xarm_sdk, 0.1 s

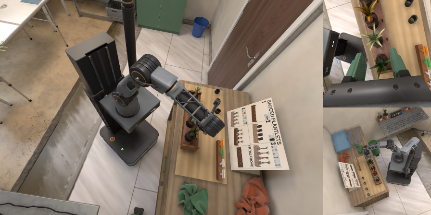R 471 167 280, -25 49 -83, 89 46 0, 51. Base. Camera 468 -260 965, -25 41 -88, 74 67 11
arm.set_servo_cartesian([471.1, 167.4, 280.4, 179.8, -33.6, 117.4])
arm.set_gripper_position(461)
base.move(0.0, 0.0, 0.0)

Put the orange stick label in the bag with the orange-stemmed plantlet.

arm.set_servo_cartesian([505.4, 181.6, 270.7, 179.4, -24.7, 133.6])
base.move(0.2, 0.0, 0.0)
